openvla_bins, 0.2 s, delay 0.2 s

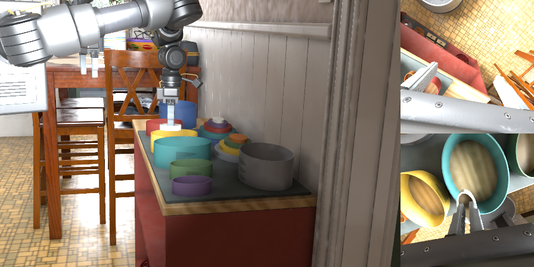R -93 -32 1484, -3 97 23, 2 23 -97, 9. L -424 -232 1785, -2 97 23, -55 -21 81, 110. Base. Camera 451, 2 -97 -23

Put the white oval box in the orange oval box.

128 128 128 128 128 128 30 128 128 128 128 128 128 255 135 128 128
